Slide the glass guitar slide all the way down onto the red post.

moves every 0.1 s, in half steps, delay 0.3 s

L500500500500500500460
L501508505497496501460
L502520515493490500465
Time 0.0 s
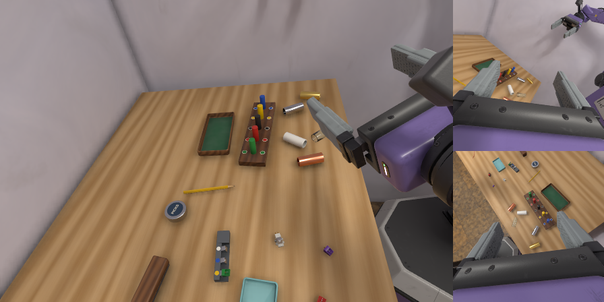C542 R538526434461573444419502559094e631474423 L532544320477507597591466524094e624516253

L505536531488480500500
L506552545482472499500
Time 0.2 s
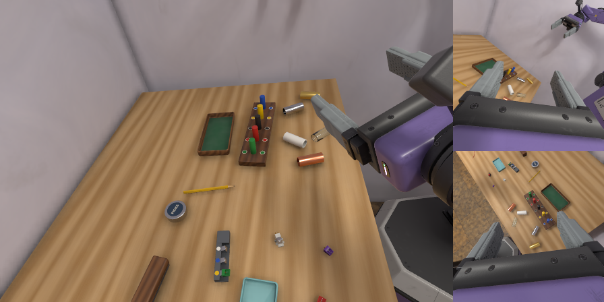C542 R538526434461573444419502559094e631474423 L532544320476507597591466525054e624516253

L508566554479464499500
L508570556478462498500
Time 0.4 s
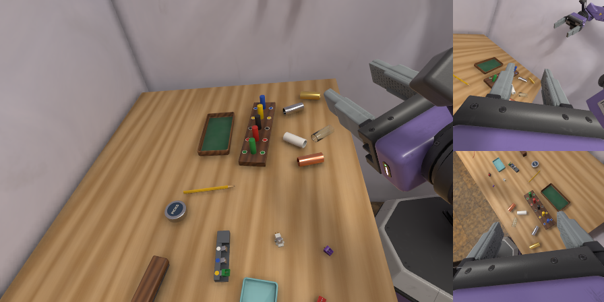C542 R538526434461573444419502559094e631474423 L532547322472510595590467530048e626516252

L510572557477460496500
L510572557477460496500
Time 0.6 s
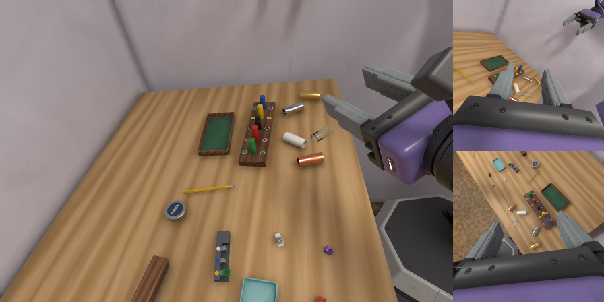C542 R538526434461573444419502559094e631474423 L532552327462515591586469541048e628515252

L511568556478462494500
L512562554481466493500
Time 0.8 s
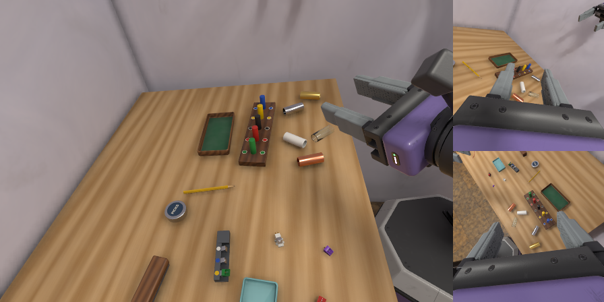C542 R538526434461573444419502559094e631474423 L533558332452521585580471552048e630515251

L514560550482468491500
L513562548482464491500e469590489
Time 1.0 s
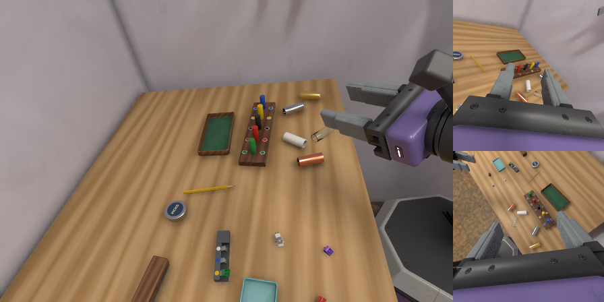C542 R538526434461573444419502559094e631474423 L534564337443527577573474563048e630518250

L512562547482460491500e449570507
L510558553485458493500e425540527
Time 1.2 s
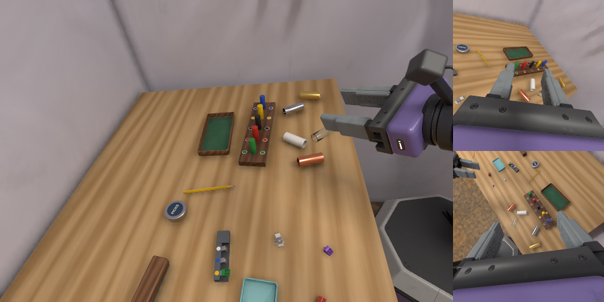C542 R538526434461573444419502559094e631474423 L535569342437533570566476571048e628525248

L512556561487458495500
L515556565488456493500
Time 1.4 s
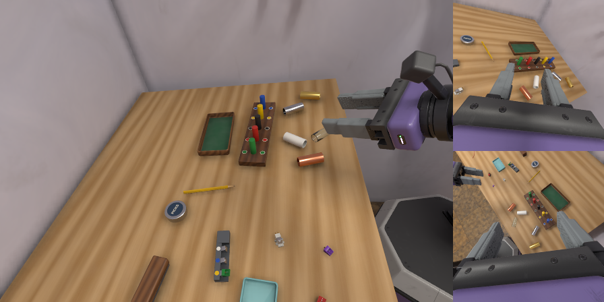C542 R538526434461573444419502559094e631474423 L536575345431539560557479579048e624532248

L517556566489456491500
L518556567489456491500
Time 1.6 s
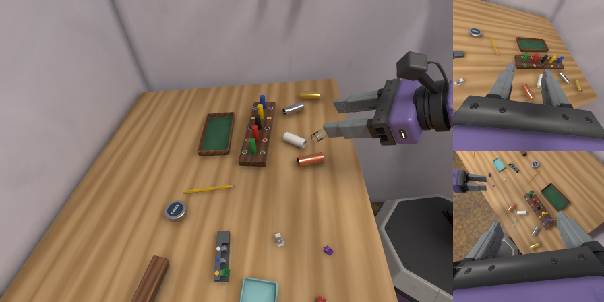C542 R538526434461573444419502559094e631473423 L537580350425543550547482587048e617534252

L519556565489456491500
L521556566489456491500
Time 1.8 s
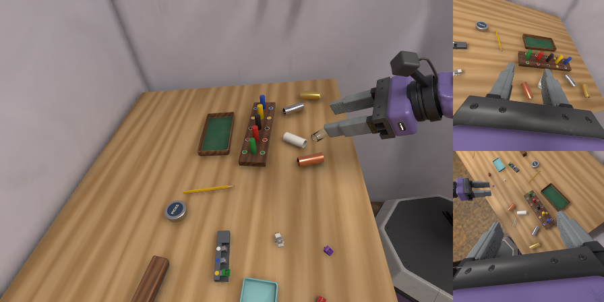C542 R538526434461573444419502559094e631473423 L539585355420547538535484592048e607534259

L521554566489456491500
L522552569492456490500
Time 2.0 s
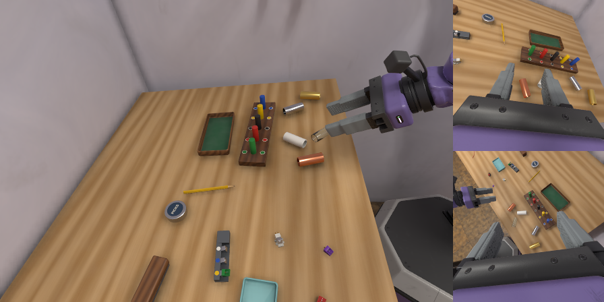C542 R538526434461573444419502559094e631473423 L540590361417550526522487597048e596533269

L524550568492456490500
L526546569493456491500
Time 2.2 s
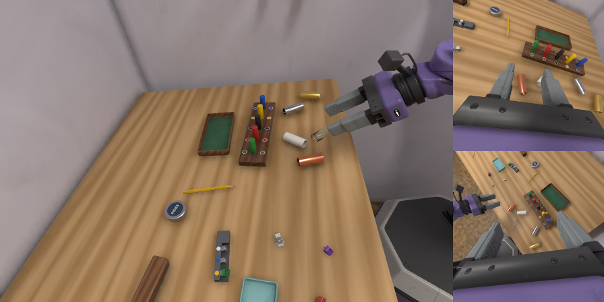C542 R538526434461573444419502559094e631473423 L542595366416553513509489599048e588533282

L526544569493456491500
L526542569494456494500
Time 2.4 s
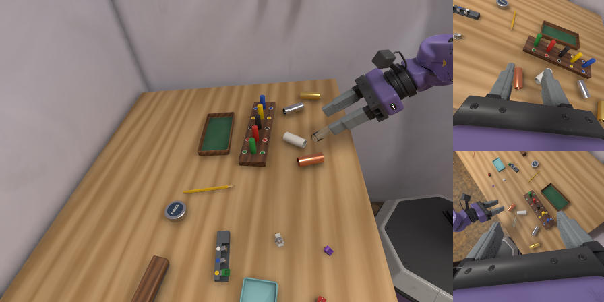C542 R538526434461573444419502559094e631473423 L544599372417555501496492600048e583534296

L527540568494456494500
L526534562494460494500
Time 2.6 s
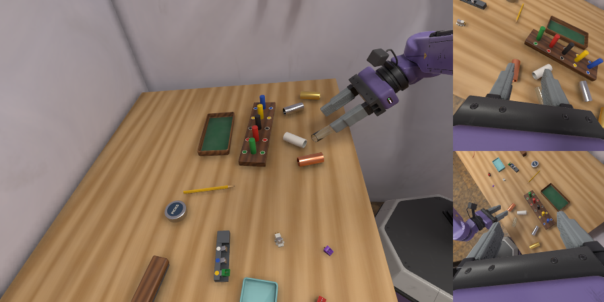C542 R538526434461573444419502559094e631473423 L546603378419557489482494598048e581536309

L523528556496466495500
L518522544498472496500
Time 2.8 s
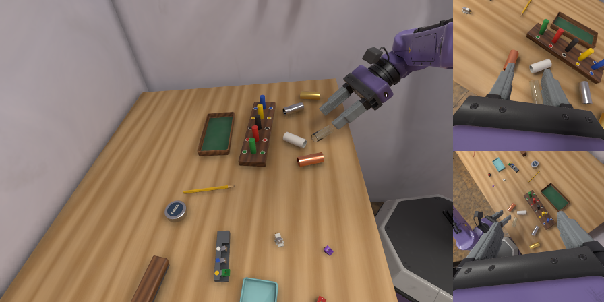C542 R538526434461573444419502559094e631473423 L548607384422558477469496595048e581538322

L514516534497480498500
L509510520498488499500
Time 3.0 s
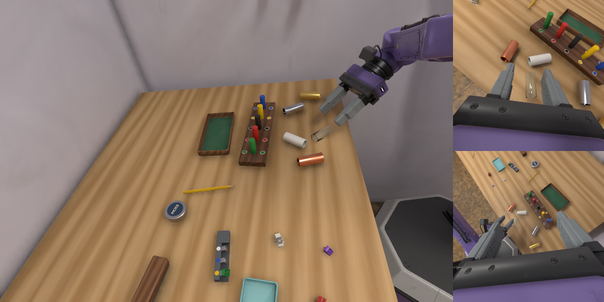C542 R538526434461573444419502559094e631473423 L550610389426559467458499591048e582541332

hold
hold
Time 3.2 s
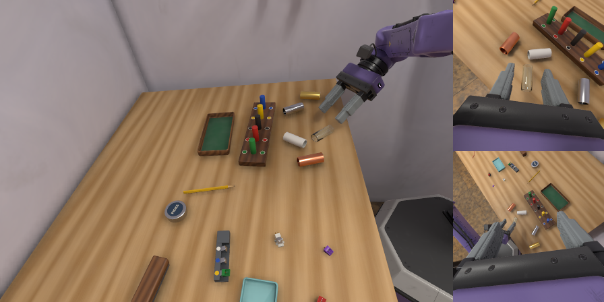C542 R538526434461573444419502559094e631473423 L551611392429559461452500588048e584543338

L500500500
hold
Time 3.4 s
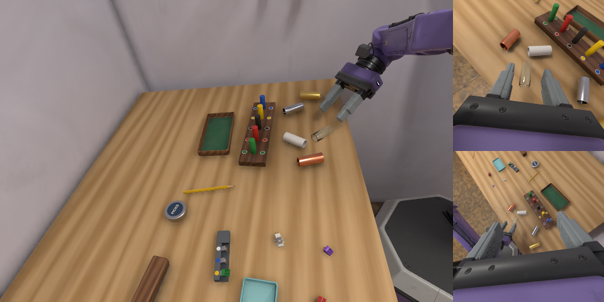C542 R538526434461573444419502559094e631473423 L552612394430559459450500587048e585543340

hold
L493512496
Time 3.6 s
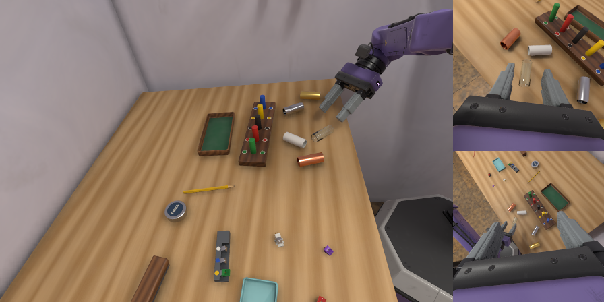C542 R538526434461573444419502559094e631473423 L552612394430559459450500587048e585543340

L487526490
L482540487
L480548486
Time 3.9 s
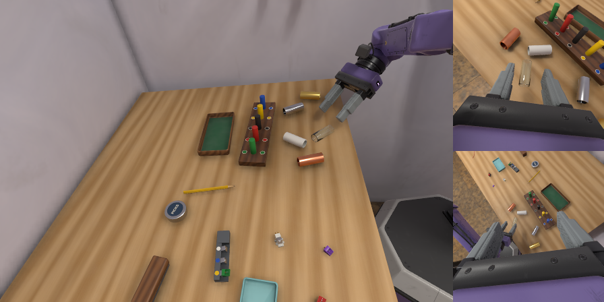C542 R538526434461573444419502559094e631473423 L552612394430559460450500587048e585544340

L482546487
L487540490
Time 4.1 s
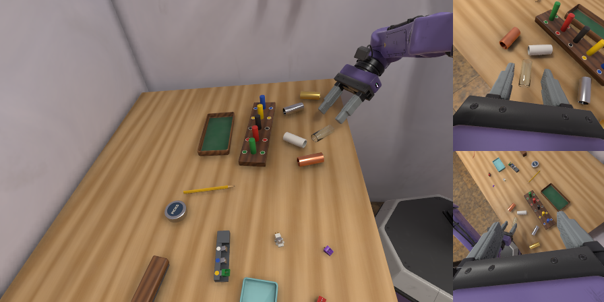C542 R538526434461573444419502559094e631473423 L551615393430559459450500587048e585546340

L491530495
L497522498
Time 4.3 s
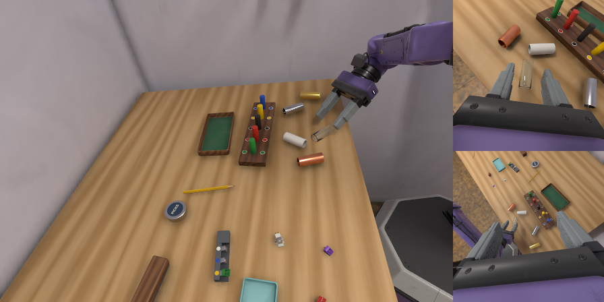C542 R538526434461573444419502559094e631473423 L549619392430559459450500587048e585549339

L498512499
hold
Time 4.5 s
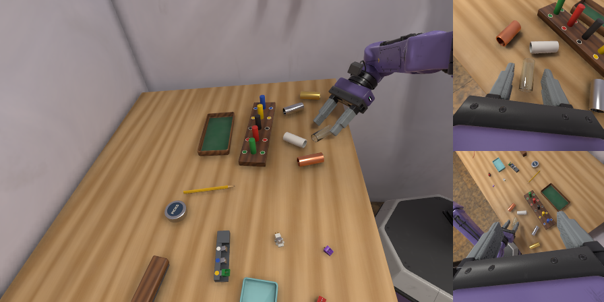C542 R538526434461573444419502559094e631473423 L548622391430559459450500587048e585551339

hold
hold
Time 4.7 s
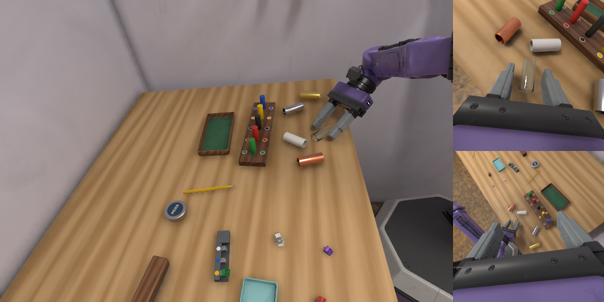C542 R538526434461573444419502559094e631473423 L547624391430559459450500587048e585552339

L500500500500500500469
hold
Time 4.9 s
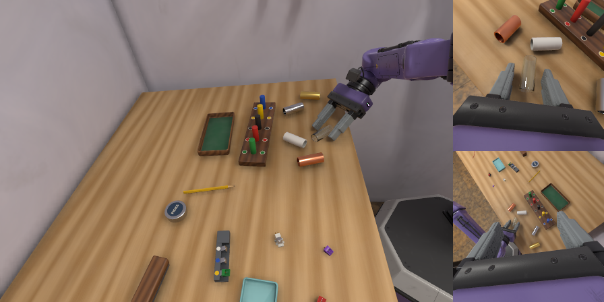C542 R538526434461573444419502559094e631473423 L547624391430559460450500587048e585552339

hold
hold
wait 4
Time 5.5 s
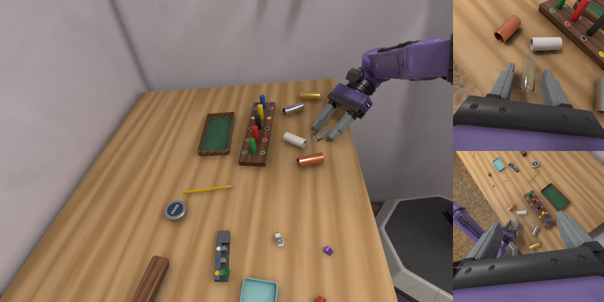C542 R538526434461573444419502559094e631473423 L547624391430559459450500587043e585552339

hold
L500498500500500500492
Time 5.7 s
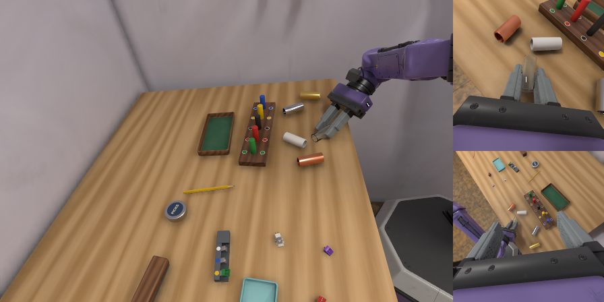C542 R538526434461573444419502559094e631473423 L547624391430559460450500587024e585552339

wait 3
L498474499503500502500
L494446499507498504500
L484424500518494509500
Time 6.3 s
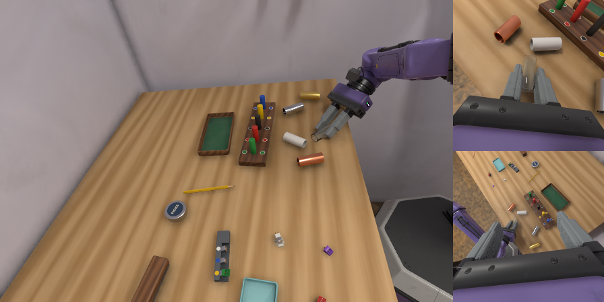C542 R538526434461573444419502559094e631473423 L547624391430559460450500587024e585552339

L475422499528490515500
L468432499536488517500
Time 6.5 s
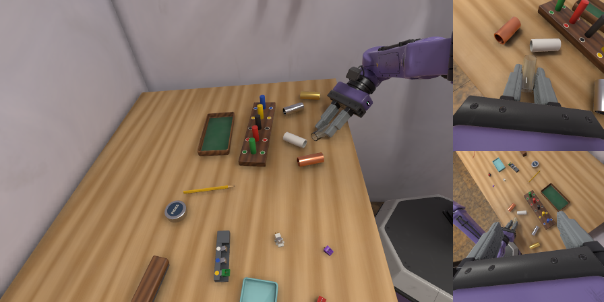C542 R538526434461573444419503559094e631473423 L547621391429559461450498587024e585550338

L468446499540488519500
L468456499542488520500
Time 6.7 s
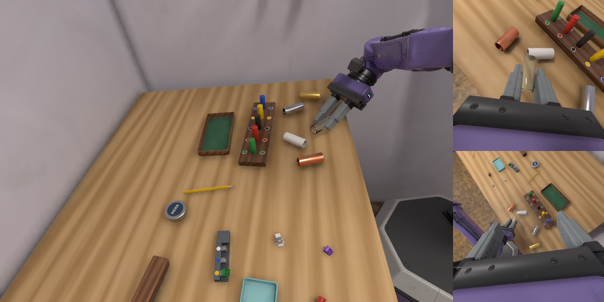C542 R538526434461573444419502559094e631473423 L545614391428559463448490585024e583546335

L471464499543488518500
L471470499542488516500
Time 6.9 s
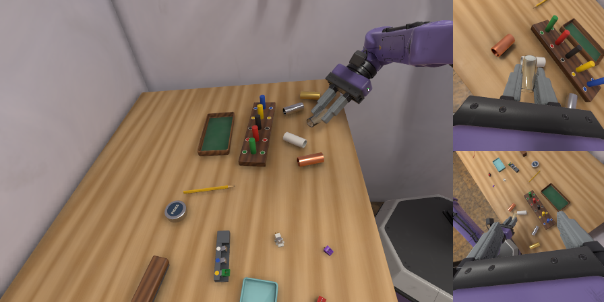C542 R538526434461573444419503559094e631473423 L542609391427560468446477581024e582545330

L471474499543488514500
L469478500544488512500
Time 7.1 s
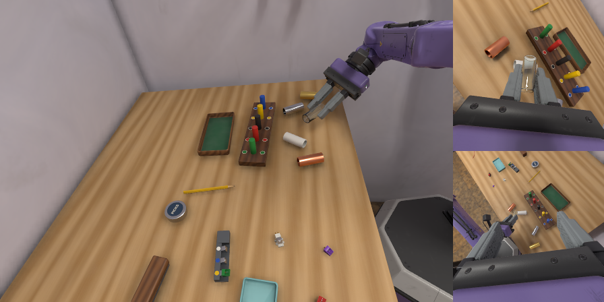C542 R538526434461573444419503559094e631473423 L540605391424559473445464575024e581545326

L471480501545488511500
L471480501543488510500
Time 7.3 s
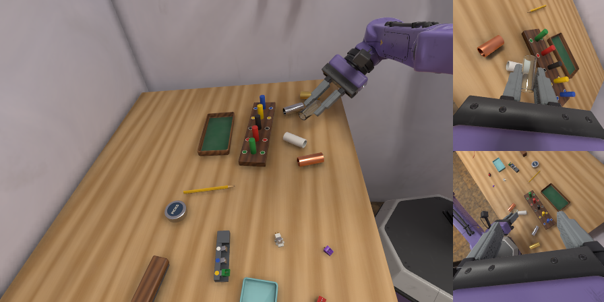C542 R538526434461573444419502559094e631473423 L537603391423559477444452568024e581547323

L472482500544488508500
L472484500544486505500e506544459
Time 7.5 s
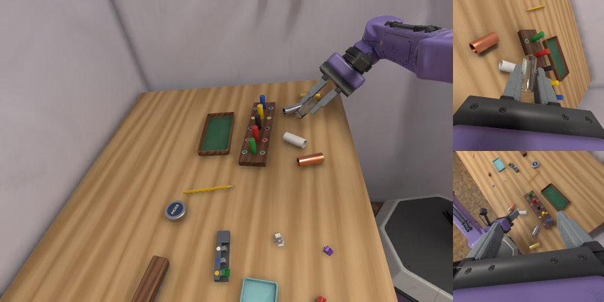C542 R538526434461573444419503559094e631473423 L534601391422560483443442558024e581549319

L472486500545486503500e508544460
L472488500546486502500
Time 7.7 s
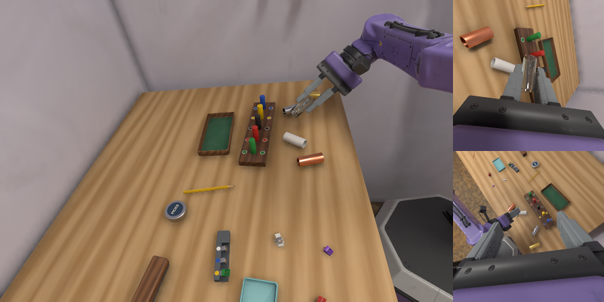C542 R538526434461573444419503559094e631473423 L532599391421560488442434548024e581551316

L472488500546488502500
L472490500545486499500
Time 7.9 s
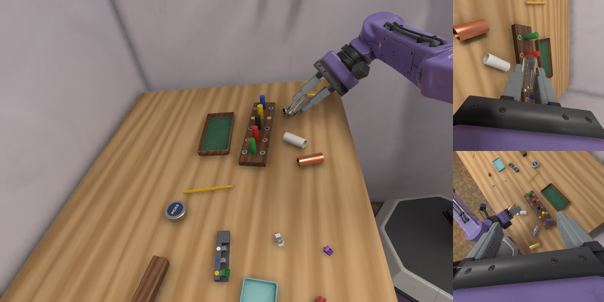C542 R538526434461573444419503559094e631474423 L530598391421561492441428536024e581555312

L474490501543486498500
L474492501544486496500
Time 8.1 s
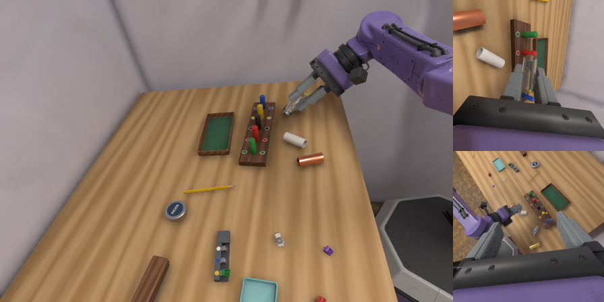C542 R538526434461573444419503559094e631474423 L527597391421561497440424523024e582559309

L474492501544486493500
L472494500545486492500
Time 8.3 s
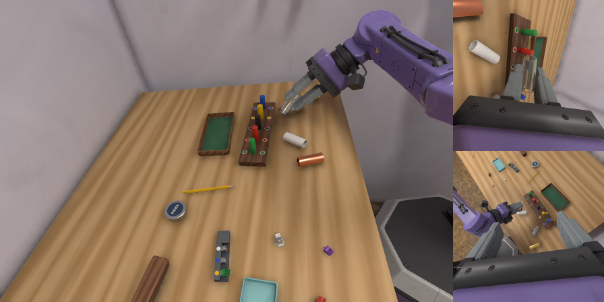C542 R538526434461573444419502559094e631474423 L525596391422562502438422510024e583562307

L472494500544486489500
L472496500542484488500
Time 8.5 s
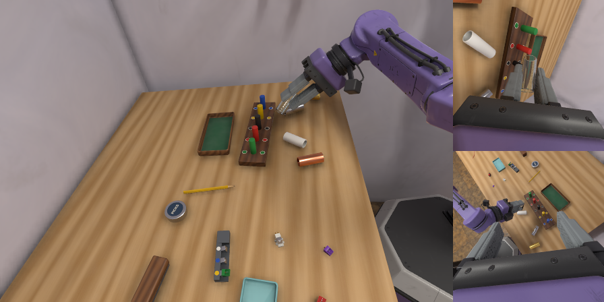C542 R538526434461573444419502559094e631474423 L523596391423563507437423497024e584565306

L475498499541484485500
L475498499540484484500
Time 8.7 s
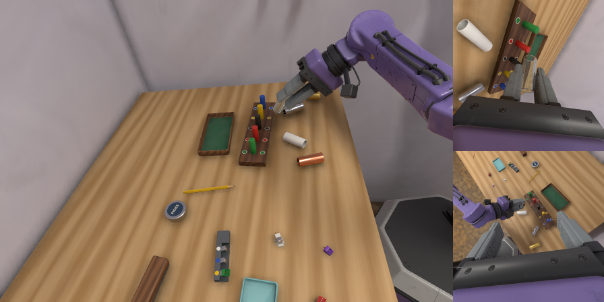C542 R538526434461573444419502559094e631474423 L520595391424564512435426484024e586569305

L475498499541484482500
L475500499539482481500
